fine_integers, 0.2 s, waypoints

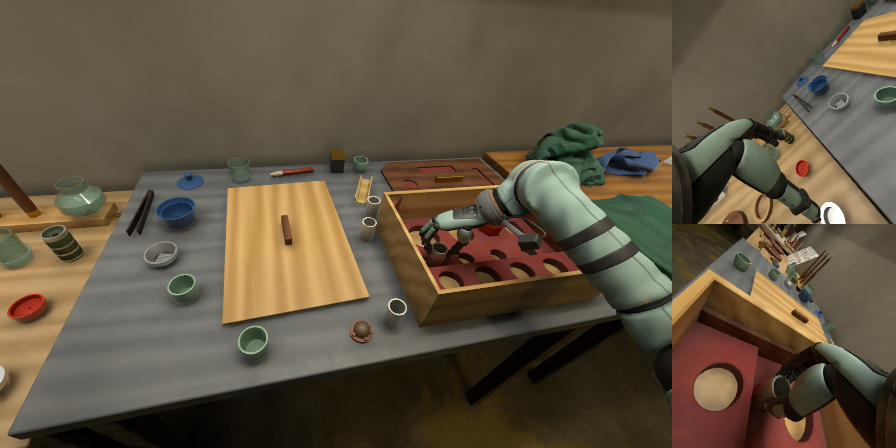R 550 -342 67, 0 0 -100, 53 85 0, 26, tips 13 19 104, 17 57 105, 3 58 105. L 520 358 190, 0 -1 -100, -100 0 0, 81, tips 13 10 103, 18 -89 104, 3 -90 105. Base. Head -14 26. Camera 241 -23 468, 70 -22 -68, -24 -97 7
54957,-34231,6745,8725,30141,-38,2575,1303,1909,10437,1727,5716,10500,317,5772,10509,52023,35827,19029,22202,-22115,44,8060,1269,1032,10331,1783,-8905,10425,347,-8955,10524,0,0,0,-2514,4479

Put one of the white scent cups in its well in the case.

54971,-34211,5816,8714,30133,-55,1027,1461,2875,10234,1695,5009,10312,346,5405,10409,52010,35803,19043,22202,-22113,46,8060,1269,1032,10331,1783,-8905,10425,347,-8955,10524,0,0,0,-2514,4479
